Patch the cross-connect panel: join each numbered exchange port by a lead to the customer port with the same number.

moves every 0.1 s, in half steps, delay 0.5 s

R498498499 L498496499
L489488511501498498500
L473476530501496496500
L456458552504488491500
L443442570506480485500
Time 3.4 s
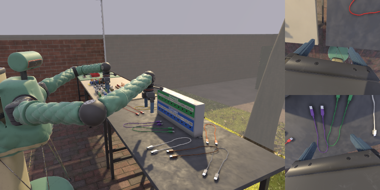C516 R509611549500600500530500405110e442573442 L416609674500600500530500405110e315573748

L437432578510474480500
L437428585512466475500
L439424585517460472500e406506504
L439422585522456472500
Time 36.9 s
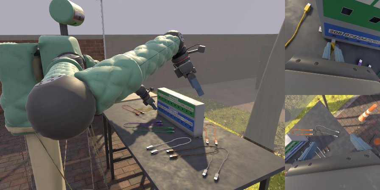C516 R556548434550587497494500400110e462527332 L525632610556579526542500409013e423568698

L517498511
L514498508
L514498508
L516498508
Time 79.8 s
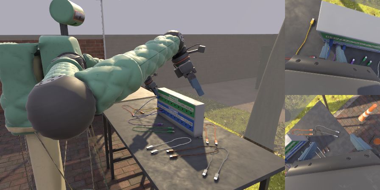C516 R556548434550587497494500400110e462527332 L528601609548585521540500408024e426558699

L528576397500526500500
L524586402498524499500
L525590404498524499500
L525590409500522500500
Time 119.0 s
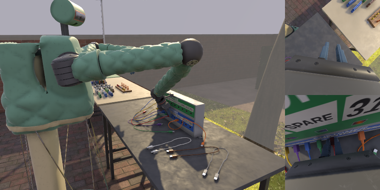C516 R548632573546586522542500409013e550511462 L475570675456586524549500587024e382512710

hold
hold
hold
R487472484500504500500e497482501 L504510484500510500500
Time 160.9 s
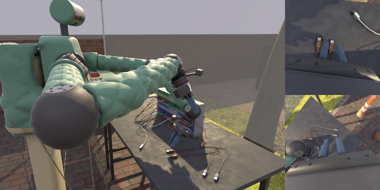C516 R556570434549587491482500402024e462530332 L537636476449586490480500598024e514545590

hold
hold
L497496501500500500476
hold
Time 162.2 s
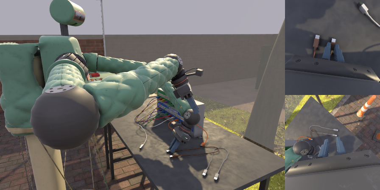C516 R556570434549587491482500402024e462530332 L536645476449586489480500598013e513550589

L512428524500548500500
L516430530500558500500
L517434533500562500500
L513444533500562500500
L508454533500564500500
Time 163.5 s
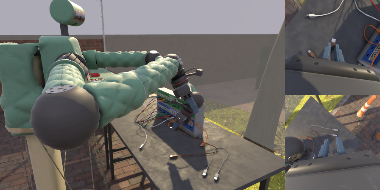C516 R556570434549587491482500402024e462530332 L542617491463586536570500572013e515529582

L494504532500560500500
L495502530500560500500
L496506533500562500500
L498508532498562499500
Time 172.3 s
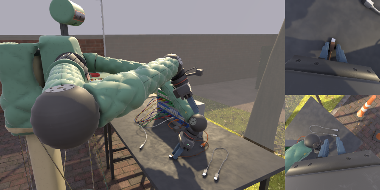C516 R556570434549587491482500402024e463530332 L539645464448585501502500600024e514550569

hold
L498474510499508497500
L499454519498520499500
L499454534500538500500
L498468549500554500500
L501472556500562500500
L503476557502562501500
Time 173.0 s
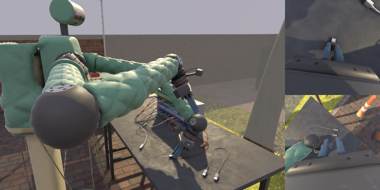C516 R556570434549587491482500402024e463530332 L539644464448586501503500600013e514550569

L503478557502564501500
L503476557500564500500
L505476558500562500500
L506474562501562498500
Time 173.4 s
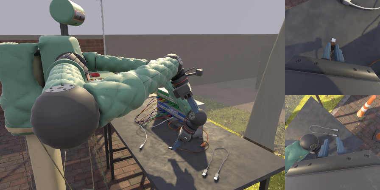C516 R556570434549587491482500402024e463530332 L539636474453586519539501592013e515542571

L507472565501564498500
L508470568500564500500
L508470572500564500500
L508468574500562500500
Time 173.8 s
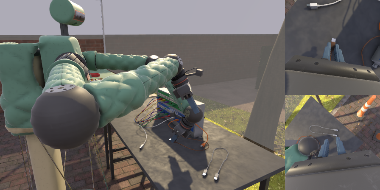C516 R556570434549587491482500402024e463530332 L541631486466586539576501565013e515534573

L508466578500562500500
L507464580500564500500
L507464580500562500500
L508464583500564500500
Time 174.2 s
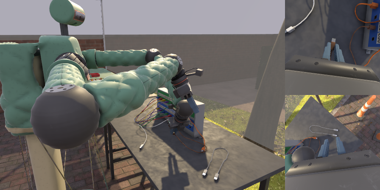C516 R556570434549587491482500402024e463530332 L543626500488586550597500523013e515522582

L509464581499562502500
L507464580500562500500e469444580
L506464578500562500500
L506464578500562500500
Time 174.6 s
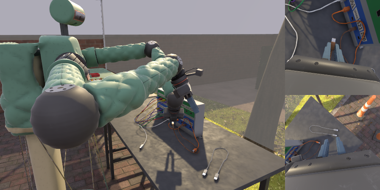C516 R556570434549587491482500402024e462530332 L544620514510586550598500482013e513512592

L507468576500558500500
L511474571500554500500
L519490555500540500500
L524502537500522500500
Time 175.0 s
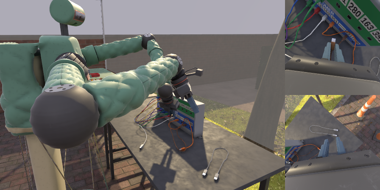C516 R556570434549587491482500402024e462530332 L547613531531586541579500439013e507499611

L516506519500510500500
hold
hold
hold
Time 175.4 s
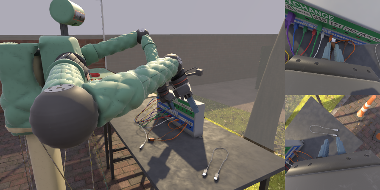C516 R556570434549587491482500402024e462530332 L549607547545586525548500412013e496489632

L506496507
L515498510e505504493
L519498512
L516498508
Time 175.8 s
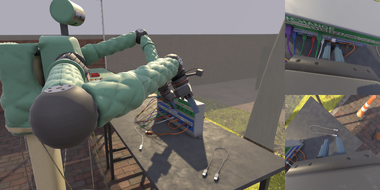C516 R556570433549587491482500402024e462531332 L552609550546586521542500409013e493489638

L515498510
L513498510
L517498511
L519498512
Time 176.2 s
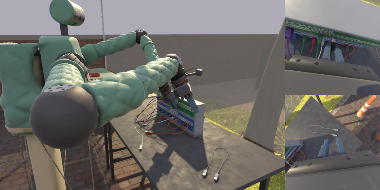C516 R556570434549587491482500402024e462530332 L555608551546586521542500409013e493489638

L515498510
hold
hold
L510498508
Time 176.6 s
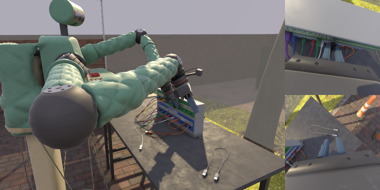C516 R555570433549587491482500402024e462531332 L557608552546586521541500409013e493489638

L506498507
L500498504
L497498503
L495498502
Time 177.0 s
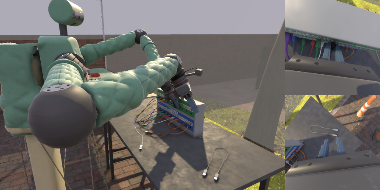C516 R555570433549587491482500402024e462530332 L558608552545587521542500409013e493490638

hold
hold
L495498502500500500511
hold
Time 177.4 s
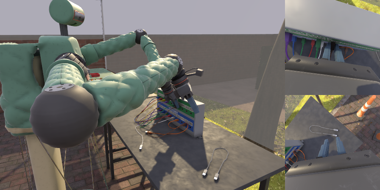C516 R556570434549587491482500402024e463530332 L558608552546586521541500409013e493490639

hold
L497496501
hold
hold
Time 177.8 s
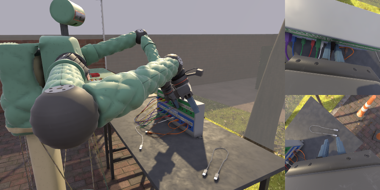C516 R556570434549587491482500402024e462531332 L558609552547586521541500409016e493490639

hold
R488504515499512502500 L481474505500498500500
R479512531500526504500 L462452515500496500500
R468520550502540505500 L444452549500494500500e463464539
R461528562503552508500e602438551 L432464585500490500500e447470563
R455534570505558510500e614440564 L430474606500488500500e436482580
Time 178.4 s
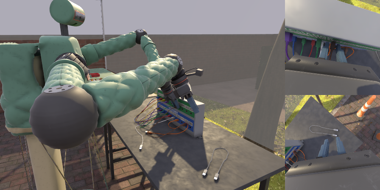C516 R556570434549587491482500402024e462531332 L557608552547586521541500409024e493490638

R451538575505562509500e616444576 L429480614500486500500e428488586
R452536573508562507500e609450579 L432480613499486502500e420488583
R452534573508562507500 L433476611499488502500e412486582
R450534573510562508500 L431470610500488500500
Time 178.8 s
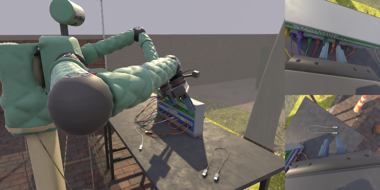C516 R552573439545588484465501406024e471523336 L551602557546586523544500410024e487484644

R451536575510562506500 L431470610502486501500
R452536578511562504500 L431470610502486501500e393498576
R454536579510564502500 L432468613500486500500e381498574
R451536580510564502500 L431466615499486502500e371506572
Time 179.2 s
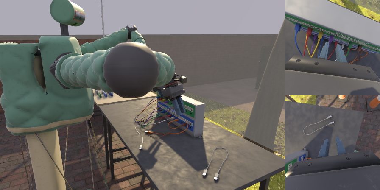C516 R542583456527592470424500435024e499509355 L535596583543586526553500415024e465478667

R451536580511562500500 L433466611499488502500e364514567
R453536581511562500500 L433464611502486501500e359522563
R455536581512564498500 L433464611502486501500e356532555
R456536579512562496500 L433464609502486501500e351546551
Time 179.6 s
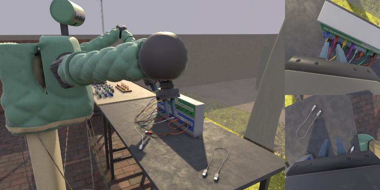C516 R533590470511594468405500469024e512507367 L522591603541586530559500420024e447477681

R456538579512562496500 L433464609500486500500e348562543
R459534576510560495500 L436466604500488500500
R464532570509556495500e536522557 L440470597502488501500
R465534568509556495500e533526563 L442468598502488501500
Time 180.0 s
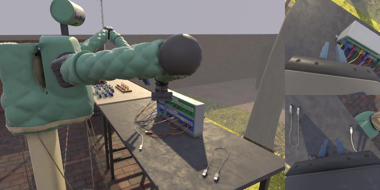C516 R523598488496596473401500515024e525509381 L508584628538586533567500426024e415480696

R465534568507556492500e534530567 L443466596502488501500
R465534568506558491500e534532571 L447470585502490501500
R466536570506560490500e534532571 L458476567502492501500
R471540564506562490500e529542569 L474484544502494501500
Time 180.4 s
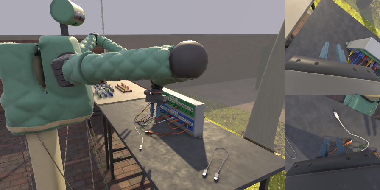C516 R514606504490598484418500557024e533514394 L495578650534587536573499432024e381494706

R475544553504564491500e525548563 L489490517
R482550536504562491500e518548552 L497492501
R490558520502558490500e511550537 Le508484501
R496560505501546492500e506552524
